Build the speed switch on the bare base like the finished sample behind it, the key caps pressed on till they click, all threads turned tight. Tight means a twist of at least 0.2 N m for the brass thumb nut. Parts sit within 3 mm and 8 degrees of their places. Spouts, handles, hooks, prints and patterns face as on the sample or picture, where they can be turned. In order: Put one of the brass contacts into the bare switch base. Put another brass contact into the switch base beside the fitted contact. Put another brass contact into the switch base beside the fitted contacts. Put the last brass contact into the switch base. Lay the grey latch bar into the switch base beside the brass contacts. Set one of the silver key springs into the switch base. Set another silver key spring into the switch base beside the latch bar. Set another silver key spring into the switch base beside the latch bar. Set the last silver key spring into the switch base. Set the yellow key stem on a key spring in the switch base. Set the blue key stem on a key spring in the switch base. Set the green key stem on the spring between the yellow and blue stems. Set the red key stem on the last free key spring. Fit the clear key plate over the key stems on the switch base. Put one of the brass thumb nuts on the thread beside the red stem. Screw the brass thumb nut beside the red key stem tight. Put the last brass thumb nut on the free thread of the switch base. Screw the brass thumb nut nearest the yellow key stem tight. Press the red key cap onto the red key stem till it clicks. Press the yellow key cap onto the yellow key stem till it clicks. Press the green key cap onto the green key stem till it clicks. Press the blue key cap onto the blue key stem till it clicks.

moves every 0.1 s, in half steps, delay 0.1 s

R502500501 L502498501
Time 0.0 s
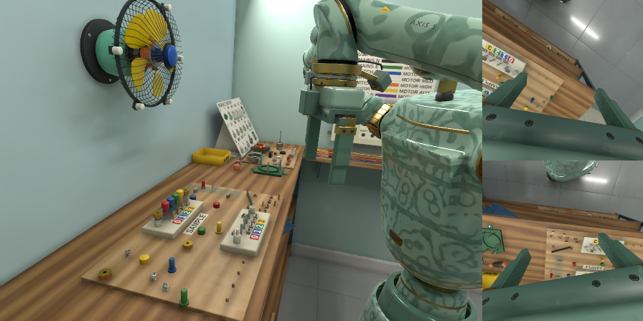C518 R558535462500600501508501400110e570501530 L535543360501600500508500400110e589507316

B501500499
B503499496
R500498500 L500500500 B506499493
B509499489
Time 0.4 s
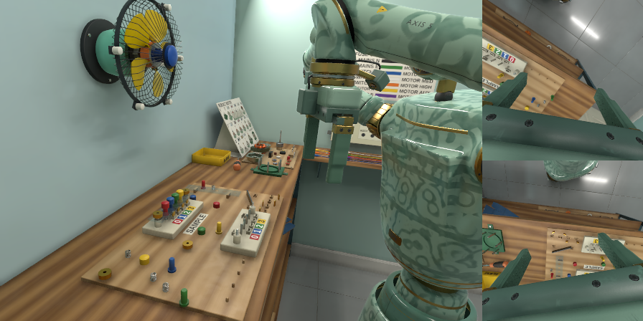C518 R558535463500600501507501400110e570501531 L534543361501600500508500400110e588507316

B511498486
B513497483
B516497480
B518497477
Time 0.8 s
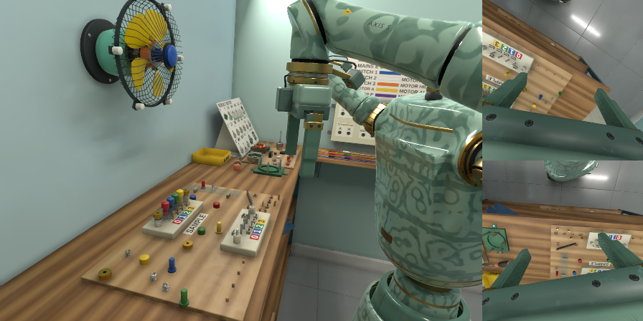C518 R554534468500600501502501400110e570501535 L526543367501600500503500400110e578507320

B520496475
B521496474
B522496473
B523495472
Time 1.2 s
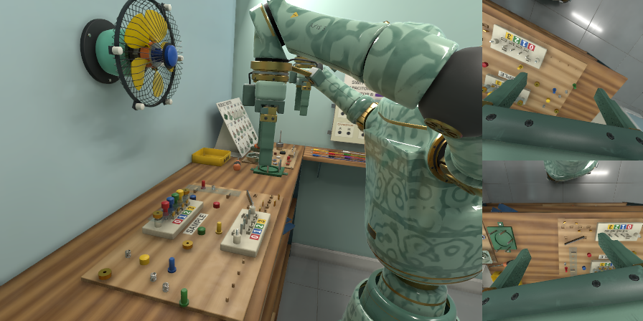C518 R548535478500600501494501400110e569501542 L512543379501600500495500400110e561507327

B523495472
B522496472
B522496472
B521496473
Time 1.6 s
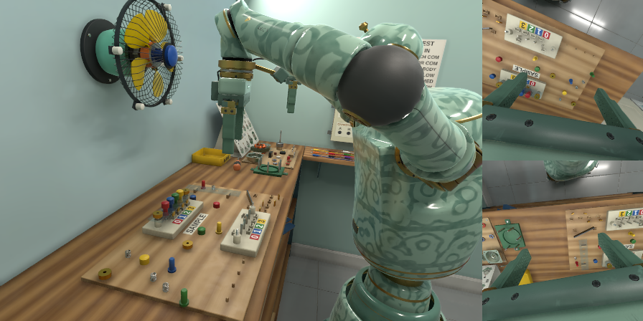C518 R542535488500600501485501401110e569501551 L497543393501600500486500401110e542507337

B520496475
B519496477
B517497479
B514498482
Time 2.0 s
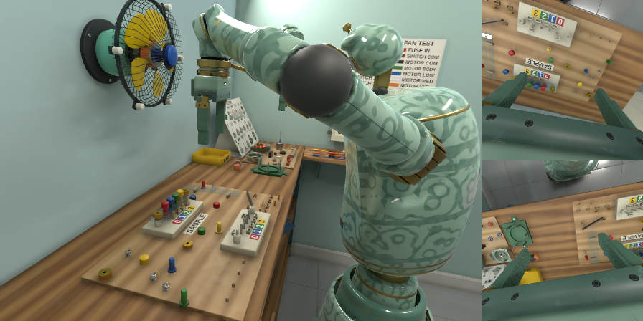C518 R537535498500600500478501402110e569501559 L486543407501600499479500402110e526507348

B512498485
B509498489
B506498492
B504499495
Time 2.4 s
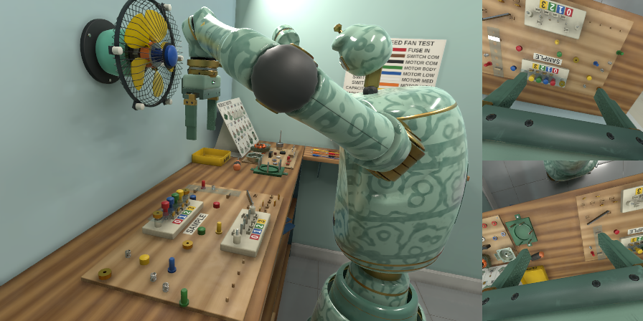C518 R535535504501600500474501403110e570501564 L480543415501600499475500403110e516507355

hold
hold
hold
hold
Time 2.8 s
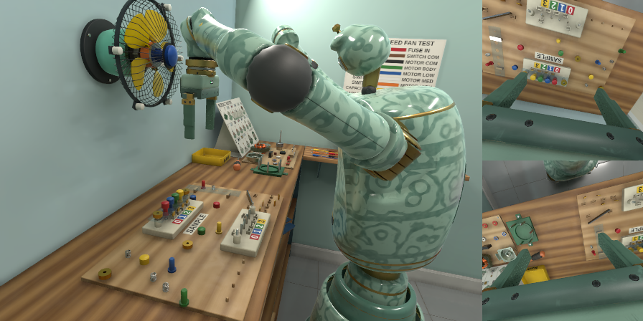C518 R535535504500600501473501404110e570501564 L479543416501600500474500403110e515507356

hold
hold
R505498504 L508516507500502500460
R510500509 L518536518501506502460
R516500517 L530552532501512502460
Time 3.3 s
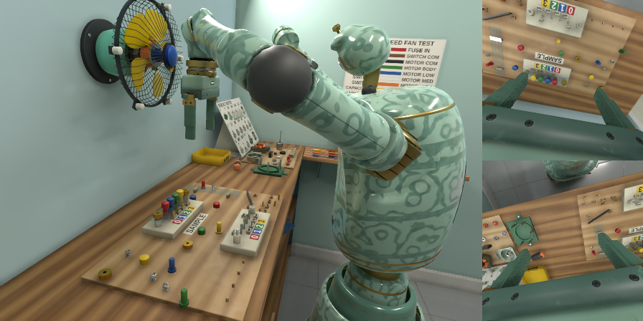C518 R536534505500600501473501404110e570501565 L480544416501600500473500404093e514508356

R522498523 L543562544500516500460
R528498527 L553566555500518500460
R527500529 L559566561500520500483
R527500529 L561566562500522500500
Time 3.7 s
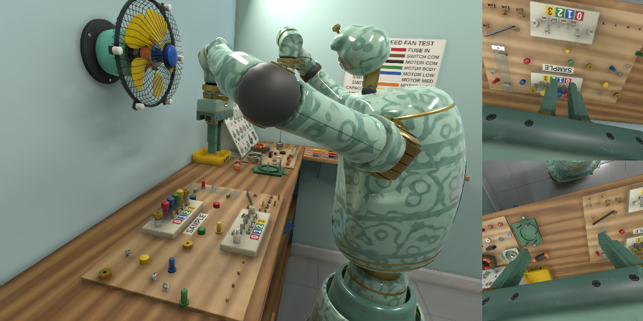C518 R540534509500600500473500404110e575502569 L489558426500600500463500407016e511514358

R527500529 L561566562501524498500
R527500529 L561566562501522498500
R527498529 L561566562502522501500e471542556
R528498527 L556560558502520501500
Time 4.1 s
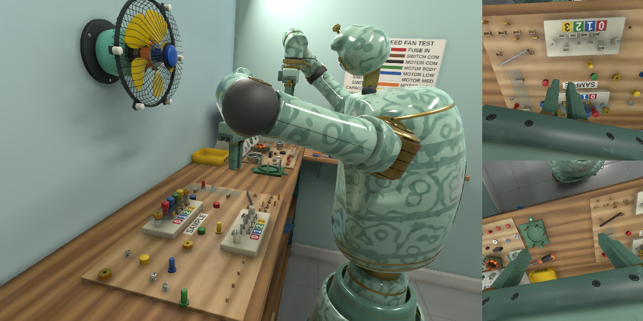C518 R546535516500600500473500404110e583504573 L502573439500600499447499415013e505520367

R526500526 L548552549500518500500
R526500526 L534538535500512500500
R524498526 L521522521502506499500
R518498518 L510510509502504499500
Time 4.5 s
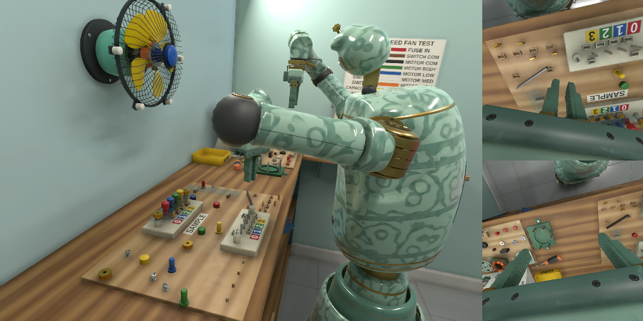C518 R551535522500600500473500404110e590507577 L513584450500600499436499423013e500527379

R512500510 L503504503500502500500
L500502500
hold
R502498501
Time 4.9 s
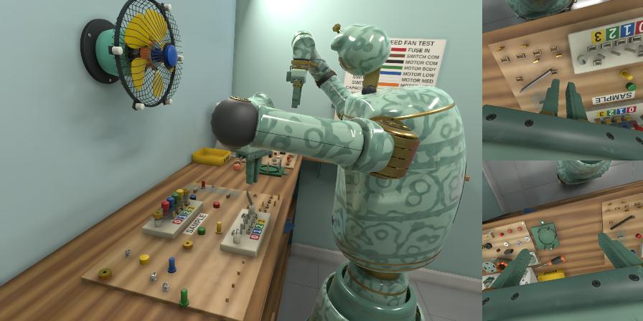C518 R554535525501600500473500404110e594508578 L514586452500600500435500424013e500528381

hold
hold
hold
L505500504500510500500
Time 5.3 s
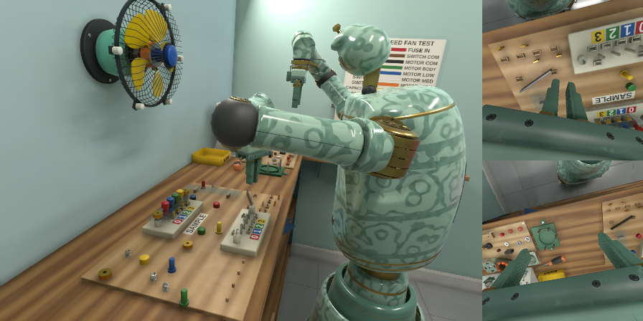C518 R554535525501600500473500404110e594508578 L514586452500600500435500424013e500528381

L510504509500522500500
L518514516500540500500
L525524522500556500500
L528532527500564500500
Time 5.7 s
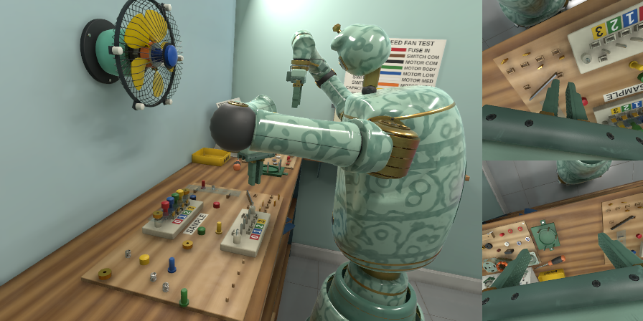C518 R554535525501600500473501404110e594508578 L517588454500600500419500441013e499530383

L529536529500568500500e495556538
L528536527500568500500
L526534526501562502500
L520526518501544502500
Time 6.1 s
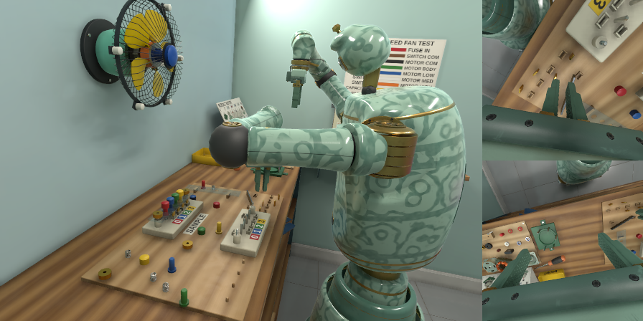C518 R554535525501600500473501404110e594508578 L523596460500600500401500488013e498541391

L514516510500528500500
L507508504500514500500
L502504501
hold
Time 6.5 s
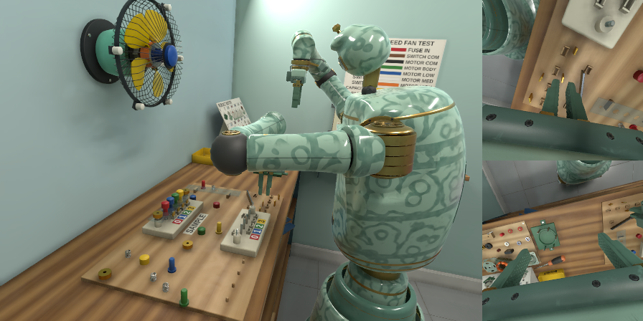C518 R554535525501600500473501404110e594508578 L525600463500600500400500508013e499547395

hold
hold
L502510501500498500500
L502522501
L502524501500498500500
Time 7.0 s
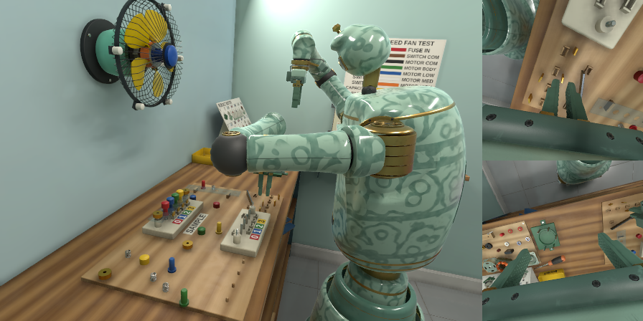C518 R554535525501600500473501404110e594508578 L525601463500600500400500507013e499547395

L500520500
L500516500e502522499
L501512498
L500508500
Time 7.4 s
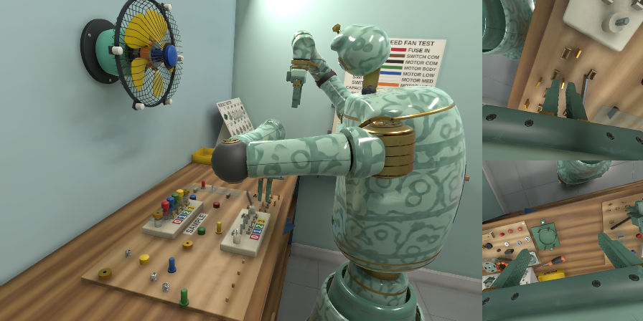C518 R554535525501600500473500404110e594508578 L525606463500600500400500506013e499552395

L502506501
hold
hold
L501500498500500500488
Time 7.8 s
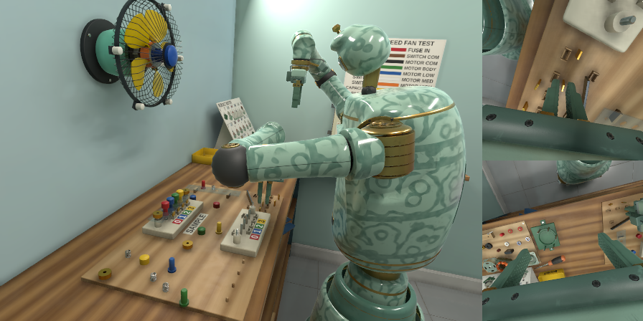C518 R554535525501600500473500404110e594508578 L525607463500600500400500506013e499553395

hold
L500498500
hold
hold
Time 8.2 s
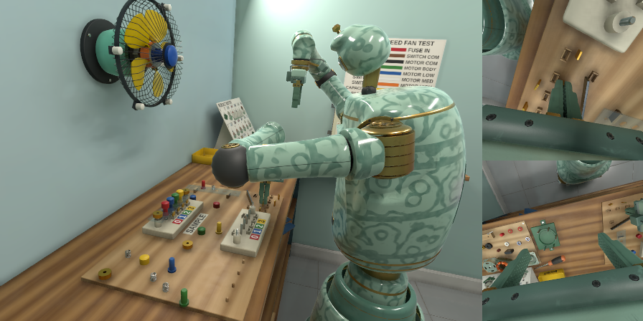C518 R554535525501600500473501404110e594508578 L525607463500600500400500506002e499553395

L501492498
L501480496
L498464485500502500500
L494450469500504500500
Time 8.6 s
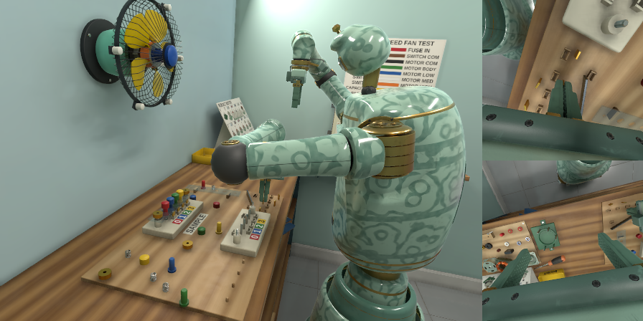C518 R554535525501600500473501404110e594508578 L525604462500600500400500506002e499552395

L490442449500506500500
L484438435498510499500
L482440426498510499500e508462423
L481446422498510499500
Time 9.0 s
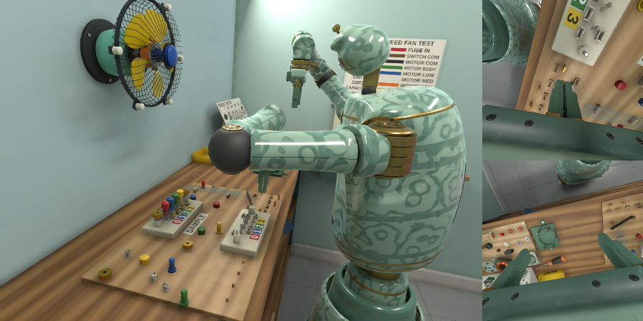C518 R554535525501600500473500404110e594508578 L522591450500600500401500512002e499542384

L482458420498512499500
L480474419498512499500
L479496421498510499500
L481514424498510499500
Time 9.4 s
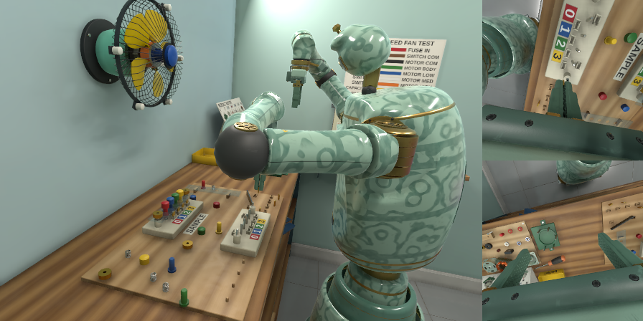C518 R554535525501600500473500404110e594508578 L517584433500600501402500520002e503537364

L484530435498510499500
L487542450499506502500
L492548471499504502500e522544467
L498546487
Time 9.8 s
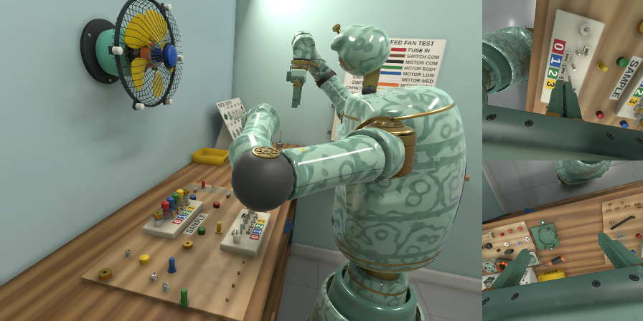C518 R554535525501600500473500404110e594508578 L514591420500600500403500526002e511543349

L499532496
L501518498
L501510498
L500506500
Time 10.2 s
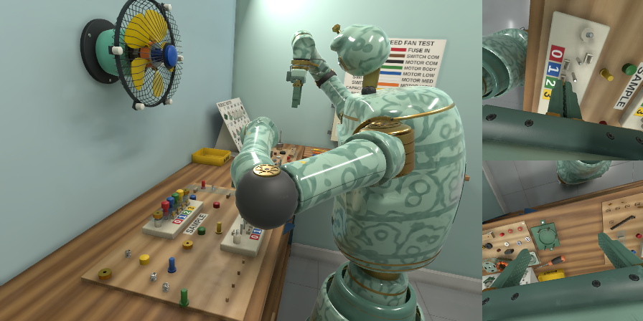C518 R554534525501600500473500404110e594508578 L514598419500600500404500527002e513549347

hold
hold
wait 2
L502502501
L502506501
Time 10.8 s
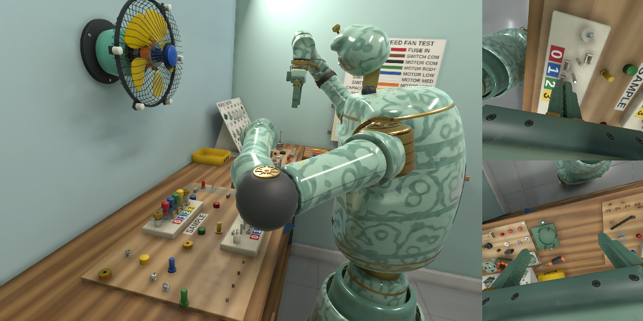C518 R554535525501600500473501404110e594508578 L514598419500600500404500527002e513550347

L502508501
L502510499
L501514498
L500516500
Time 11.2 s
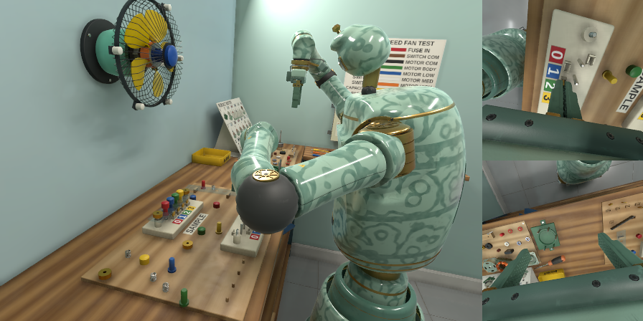C518 R554535525501600500473501404110e594508578 L514601419500600500404500527002e513551347

L500518500
L501520498
L501518498
L501522498
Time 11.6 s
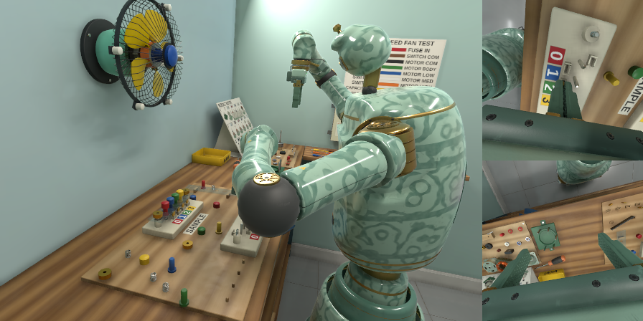C518 R555534525500600500473500404110e594508578 L514602419499600500404499527002e514552347

hold
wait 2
L501510498
L501502498499500498510
L502500499
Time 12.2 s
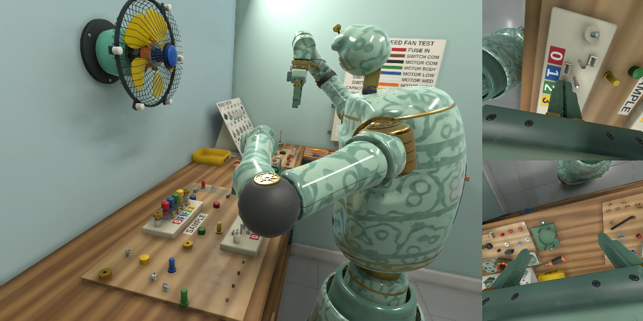C518 R554535525501600500473500404110e594508578 L514602419499600500404499527002e513552347

R501498498
L502498501
L500496500
L500486500
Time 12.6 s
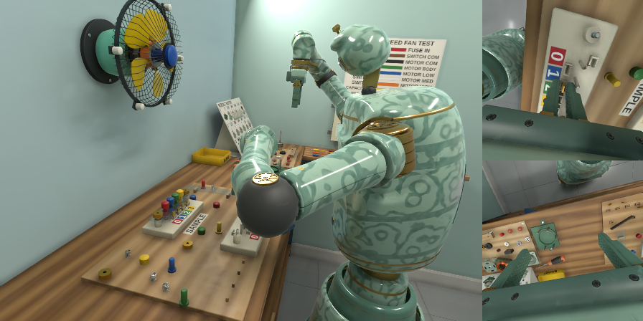C518 R554534525501600500473501404110e594508578 L514603419500600500404500527012e513552347

L500472500
L501456502
L504446507
L509460528500498500500
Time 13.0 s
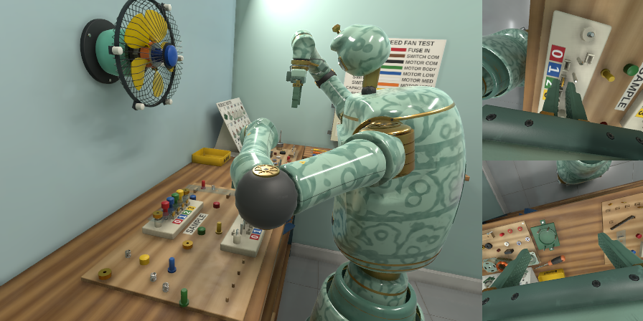C518 R554534525501600500473501404110e594508578 L514597419500600500404500527012e512548347

L515480550500496500500
L520494575500496500500
L524500590500494500500e456498600
L525506593500492500500e463504604
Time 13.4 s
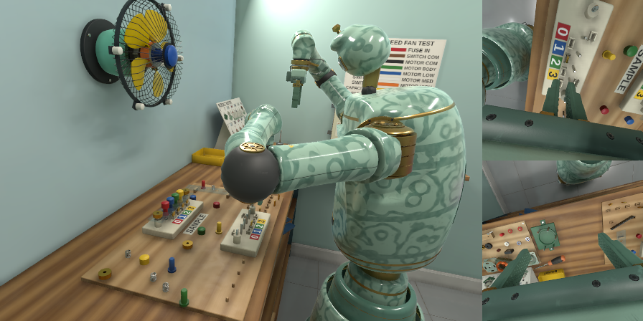C518 R554535525501600501473501404110e594508578 L517591430500600500403500524012e505543359

L523512584502492501500e474508595
L518526561
L510536536502498499500
L506530516
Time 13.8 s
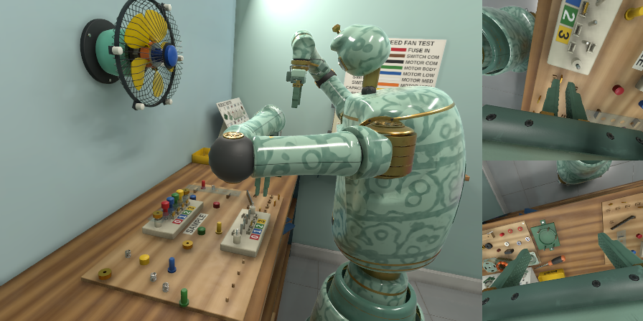C518 R554535525501600500473501404110e594508578 L522594448500600499402500520012e499545379

L503520505
L500512500
L500506500
hold
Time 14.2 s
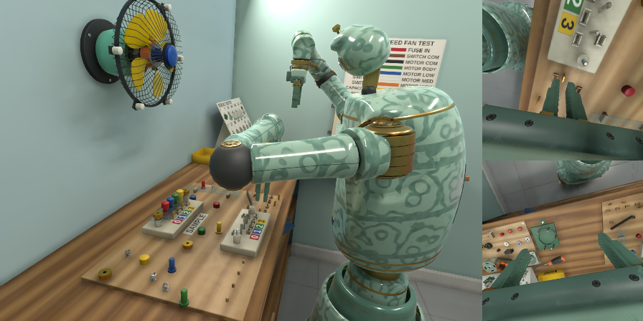C518 R554535525501600500473501404110e594508578 L522599450500600500402500519012e499549381

L501500498
hold
hold
L500510500500506500500
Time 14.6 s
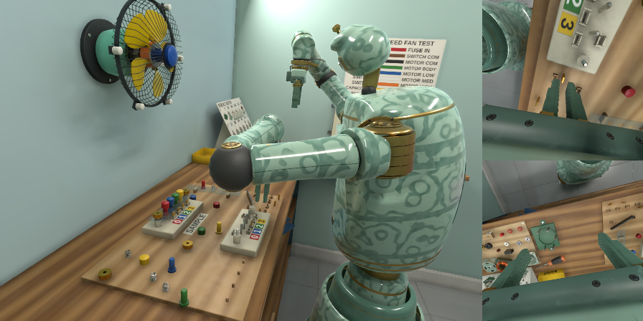C518 R554535525501600500473501404110e594508578 L522600450500600500402500519012e500549381

L500522500500512500500
L498524499
L500522500
L500518500
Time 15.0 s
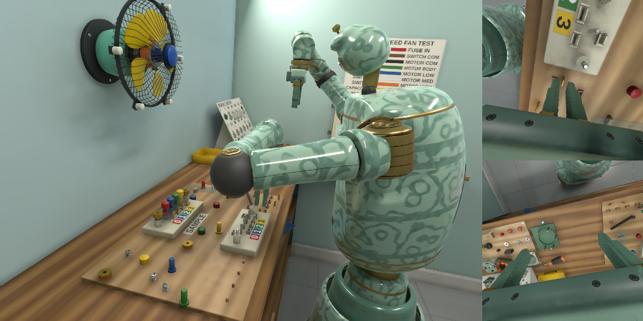C518 R554535525501600500473501404110e594508578 L522604450501600500403500524012e500553381

L501514498
L501508498
L502504501
L502502501
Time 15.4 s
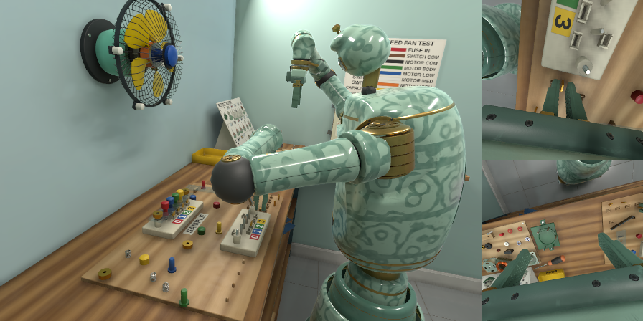C518 R554535525501600500473501404110e594508578 L522607449500600500403500524012e501556380

hold
L501500498500500500488
hold
hold
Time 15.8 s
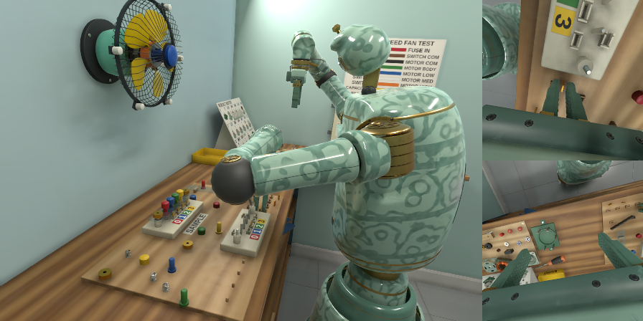C518 R554535525501600500473501404110e594508578 L522607450500600500403500524010e501556380

hold
L502498501
L502488501
L501476498
L498458493e497470497
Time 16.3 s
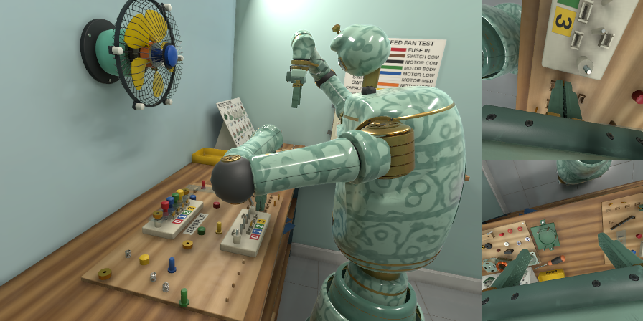C518 R554535525501600500473501404110e594508578 L522606450500600500403500524002e501555380

L496442484e496458486
L492432464500502500500e500448463
L488432442e509446440
L483438424e520454423
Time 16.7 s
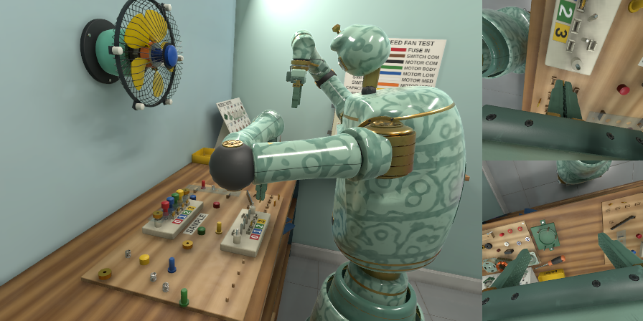C518 R554535525501600500473500404110e594508578 L521595445500600501403500525002e500546376

L479450415498502499500e530466411
L478472410e540488405
L478494412
L481520422498502501500
